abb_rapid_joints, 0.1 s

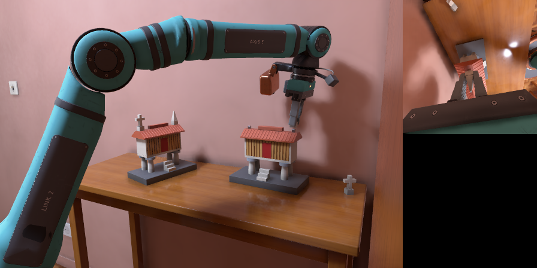R joints -19 20 70 8 95 -121, 788 287 200, -13 11 -99, -64 -77 0, 17. Camera 448 -567 349, 7 98 -20, 100 -8 -4
MoveAbsJ [-19.2,20.2,70.0,8.5,94.6,-120.7], vmax, fine, tool0;
g_MoveTo 17.2;

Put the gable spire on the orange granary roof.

MoveAbsJ [-19.1,20.1,71.1,8.4,93.5,-120.9], vmax, fine, tool0;
g_MoveTo 0.5;
